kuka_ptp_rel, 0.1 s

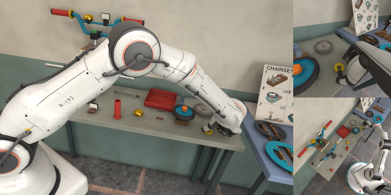R joints 40 46 81 52 37 -58, 733 -350 835, 23 41 -88, 86 -51 -1, 33, tips 22 29 161, 22 105 162, 9 62 106, -14 57 94, -30 55 84. Torso joints 463. Base. Camera -28 -403 1377, 74 42 -52, 54 -83 10

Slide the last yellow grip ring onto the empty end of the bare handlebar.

GRIP(33.5)
